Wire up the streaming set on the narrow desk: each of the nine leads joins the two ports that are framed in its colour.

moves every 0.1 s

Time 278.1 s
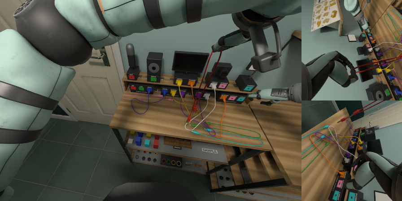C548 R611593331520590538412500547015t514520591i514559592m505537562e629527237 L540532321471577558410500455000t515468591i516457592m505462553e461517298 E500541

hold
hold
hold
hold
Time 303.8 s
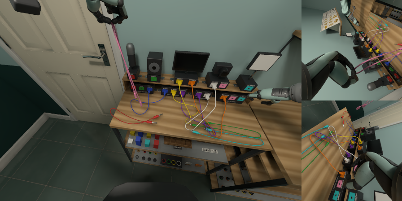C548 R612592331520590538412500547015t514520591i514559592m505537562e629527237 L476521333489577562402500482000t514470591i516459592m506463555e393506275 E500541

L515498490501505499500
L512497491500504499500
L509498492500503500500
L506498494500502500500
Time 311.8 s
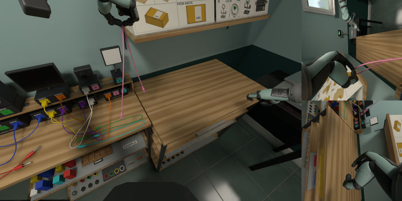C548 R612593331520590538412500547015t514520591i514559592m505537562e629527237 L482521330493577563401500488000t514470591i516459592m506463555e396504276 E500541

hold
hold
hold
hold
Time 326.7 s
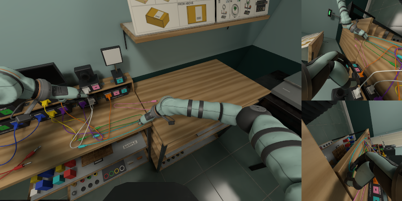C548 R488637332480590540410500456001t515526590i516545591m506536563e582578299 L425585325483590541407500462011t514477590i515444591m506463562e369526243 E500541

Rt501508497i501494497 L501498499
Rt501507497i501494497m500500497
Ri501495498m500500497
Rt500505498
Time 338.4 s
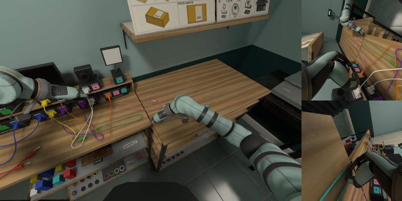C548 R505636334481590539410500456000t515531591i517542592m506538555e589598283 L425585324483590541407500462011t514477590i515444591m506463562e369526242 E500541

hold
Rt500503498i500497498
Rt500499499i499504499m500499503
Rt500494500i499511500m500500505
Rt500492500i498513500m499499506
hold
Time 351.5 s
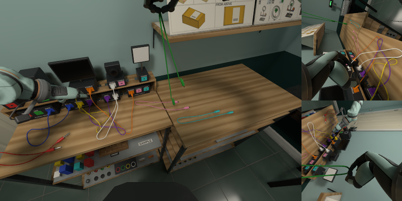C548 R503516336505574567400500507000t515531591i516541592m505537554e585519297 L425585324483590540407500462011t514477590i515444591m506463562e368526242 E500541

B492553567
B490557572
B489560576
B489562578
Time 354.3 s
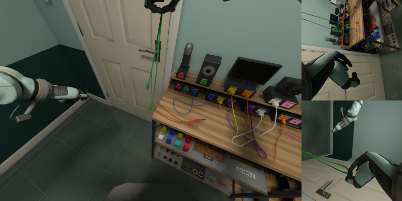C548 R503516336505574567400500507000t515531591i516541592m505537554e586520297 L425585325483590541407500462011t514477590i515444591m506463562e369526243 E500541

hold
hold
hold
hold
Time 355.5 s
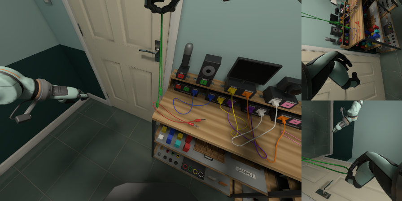C548 R503516336505574567400500507000t515531591i516541592m505537554e586520297 L425585325483590541407500462011t514477590i515444591m506463562e369526243 E500541

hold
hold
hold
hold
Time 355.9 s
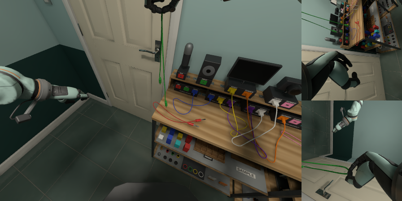C548 R503516336505574567400500507000t515531591i516541592m505537554e586520297 L425585325483590541407500462011t514477590i515444591m506463562e369526243 E500541

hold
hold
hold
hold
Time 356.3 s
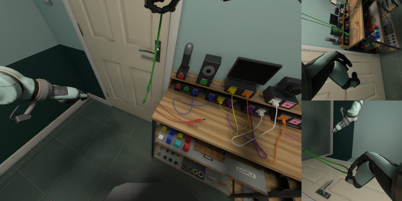C548 R503516336505574567400500507000t515531591i516541592m505537554e586520297 L425585325483590541407500462011t514477590i515444591m506463562e369526243 E500541

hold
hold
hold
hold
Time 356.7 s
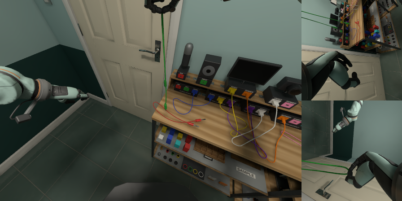C548 R503516336505574567400500507000t515531591i516541592m505537554e586520297 L425585325483590541407500462011t514477590i515444591m506463562e369526243 E500541

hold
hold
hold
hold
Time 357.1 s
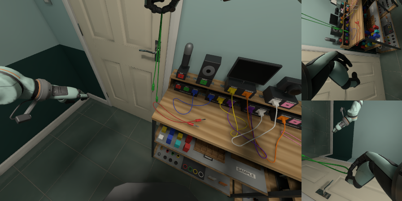C548 R503516336505574567400500507000t515531591i516541592m505537554e586520297 L425585325483590541407500462011t514477590i515444591m506463562e369526243 E500541

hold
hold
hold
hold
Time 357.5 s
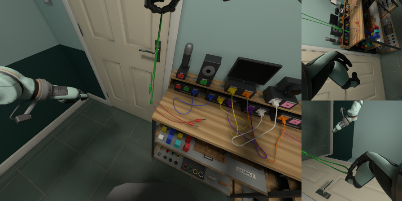C548 R503516336505574567400500507000t515531591i516541592m505537554e586520297 L425585325483590541407500462011t514477590i515444591m506463562e369526243 E500541

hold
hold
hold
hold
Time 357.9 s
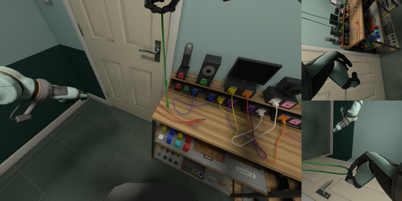C548 R503516336505574567400500507000t515531591i516541592m505537554e586520297 L425585325483590541407500462011t514477590i515444591m506463562e369526243 E500541

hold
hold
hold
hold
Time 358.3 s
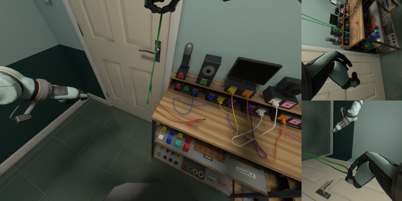C548 R503516336505574567400500507000t515531591i516541592m505537554e586520297 L425585325483590541407500462011t514477590i515444591m506463562e369526243 E500541

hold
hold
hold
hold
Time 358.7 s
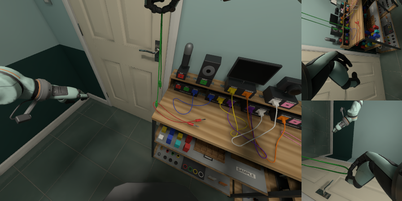C548 R503516336505574567400500507000t515531591i516541592m505537554e586520297 L425585325483590541407500462011t514477590i515444591m506463562e369526243 E500541

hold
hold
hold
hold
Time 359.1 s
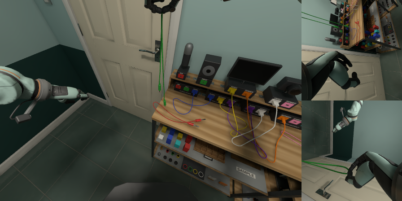C548 R503516336505574567400500507000t515531591i516541592m505537554e586520297 L425585325483590541407500462011t514477590i515444591m506463562e369526243 E500541

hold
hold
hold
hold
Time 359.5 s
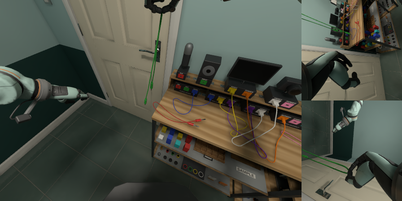C548 R503516336505574567400500507000t515531591i516541592m505537554e586520297 L425585325483590541407500462011t514477590i515444591m506463562e369526243 E500541

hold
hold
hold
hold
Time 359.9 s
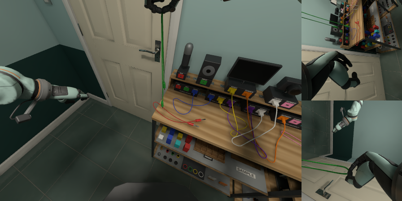C548 R503516336505574567400500507000t515531591i516541592m505537554e586520297 L425585325483590541407500462011t514477590i515444591m506463562e369526243 E500541

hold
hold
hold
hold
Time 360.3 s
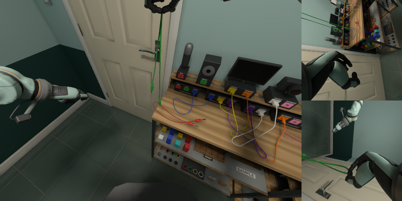C548 R503516336505574567400500507000t515531591i516541592m505537554e586520297 L425585325483590541407500462011t514477590i515444591m506463562e369526243 E500541

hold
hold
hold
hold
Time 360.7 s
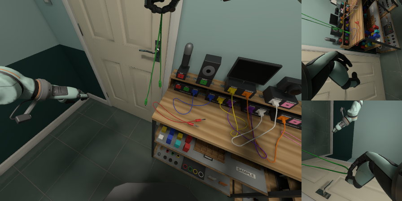C548 R503516336505574567400500507000t515531591i516541592m505537554e586520297 L425585325483590541407500462011t514477590i515444591m506463562e369526243 E500541

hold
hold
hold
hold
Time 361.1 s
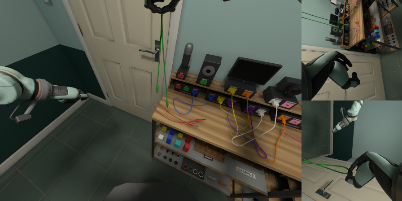C548 R503516336505574567400500507000t515531591i516541592m505537554e586520297 L425585325483590541407500462011t514477590i515444591m506463562e369526243 E500541

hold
R505499499
R509500499500501500500
R512501500
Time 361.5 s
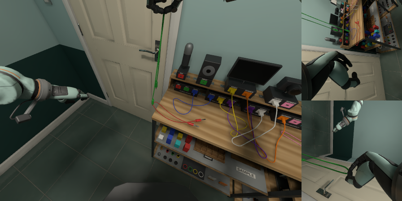C548 R505516336505574567400500508000t515531591i516541592m505537554e587520297 L425585325483590541407500462011t514477590i515444591m506463562e369526243 E500541

R515501501500501500500
R518501501499502500500
R521502501499502500500
R525503501500502500500
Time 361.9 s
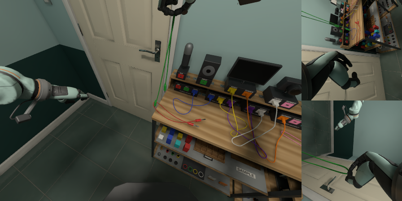C548 R512518337507574566401500510000t515531591i516541592m505537554e593522294 L425585325483590541407500462011t514477590i515444591m506463562e369526243 E500541

R528503502500503500500
R531504503499503500500
R533504503499503500500
R535504503499504500500
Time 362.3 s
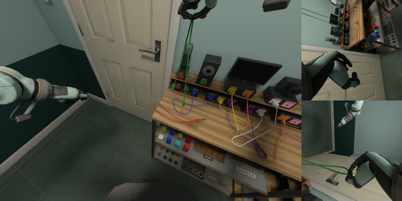C548 R523520339509575566401500514000t515531591i516541592m505537554e602525290 L425585325483590541407500462011t514477590i515444591m506463562e369526243 E500541

R538505504499504500500
R539506504499504500500
R538508503499504500500
R538508501499504500500
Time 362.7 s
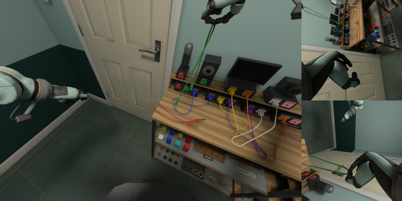C548 R542523341513576564402499520000t515531591i516541592m505537554e612529282 L425585325483590541407500462011t514477590i515444591m506463562e369526243 E500541

R538509501499504500500
R536510500499504500500
R534510499499505500500
R532510499499505500500
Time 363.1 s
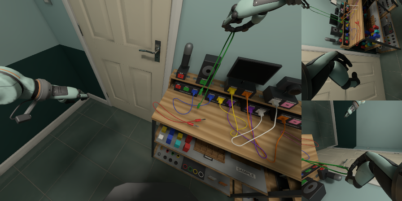C548 R558528342516577562403499526000t515531591i516541592m505537554e620532272 L425585325483590541407500462011t514477590i515444591m506463562e369526243 E500541

R530510498499504500500
R528510498499504500500
R526510497499504500500
R523509497499503500500
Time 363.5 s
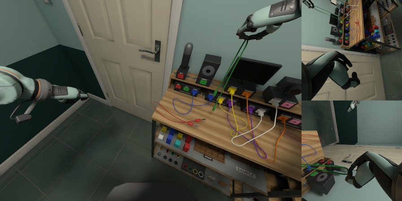C548 R570533342519578560405499532000t515531591i516541592m505537554e625534262 L425585325483590541407500462011t514477590i515444591m506463562e369526243 E500541

R521508497499503499500
R519507498
R517507498500502500500
R515506497499503500500
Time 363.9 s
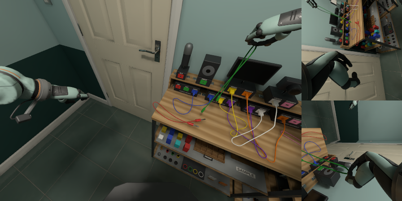C548 R579537341522578559406500535000t515531591i516541592m505537554e628533255 L425585325483590541407500462011t514477590i515444591m506463562e369526243 E500541

R514504497
R512503498500502500500
R509503498
R507502498
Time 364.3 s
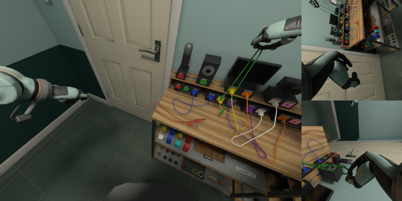C548 R584540341523579557407500538000t515531591i516541592m505537554e629532250 L425585325483590541407500462011t514477590i515444591m506463562e369526243 E500541

R505501498
R503500499500501500500
R501499499
hold
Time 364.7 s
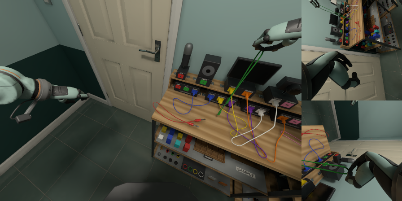C548 R586540341524579557408500538000t515531591i516541592m505537554e629532249 L425585325483590541407500462011t514477590i515444591m506463562e368526243 E500541

hold
hold
hold
hold
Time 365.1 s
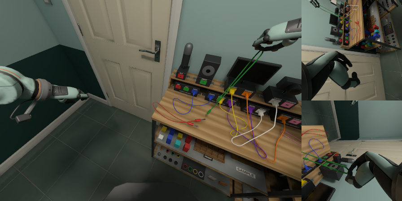C548 R586540341524579557408500538000t515531591i516541592m505537554e629532249 L425585325483590541407500462011t514477590i515444591m506463562e369526243 E500541

R499498498
hold
R499498499
hold
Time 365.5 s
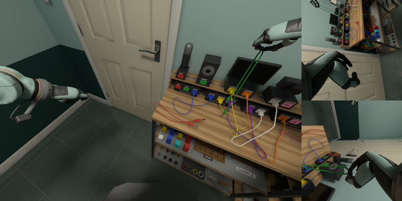C548 R585540341524579557408500538000t515531591i516541592m505537554e629532249 L425585325483590541407500462011t514477590i515444591m506463562e369526243 E500541

hold
hold
hold
hold
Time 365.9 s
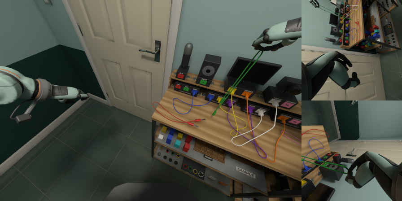C548 R585540341524579557408500538000t515531591i516541592m505537554e629532250 L425585325483590541407500462011t514477590i515444591m506463562e369526243 E500541

hold
hold
hold
hold
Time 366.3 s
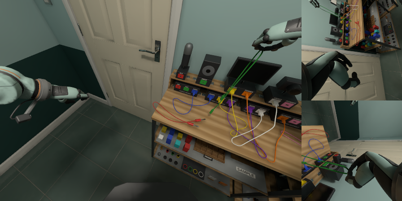C548 R585540341524579557408500538000t515531591i516541592m505537554e629532250 L425585325483590541407500462011t514477590i515444591m506463562e369526243 E500541

hold
hold
R501503498
R501508498
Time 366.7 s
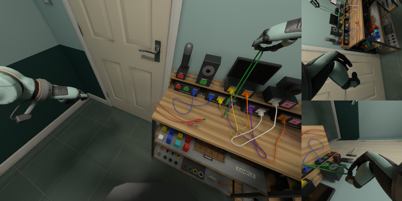C548 R585541341524579557408500538000t515531591i516541592m505537554e629532249 L425585325483590541407500462011t514477590i515444591m506463562e369526243 E500541

R501513498
R502517499
R501520500499501500500
R498524502
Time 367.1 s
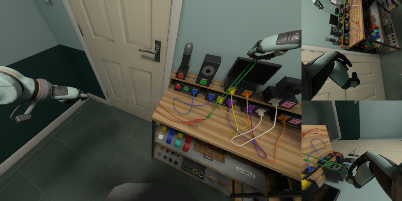C548 R586549341524579557408500539000t515531591i516541592m505537554e629531247 L425585325483590541407500462011t514477590i515444591m506463562e369526243 E500541

R494528505499501501500
R490530508498502501500
R486532511497502501500
R483532512497502501500
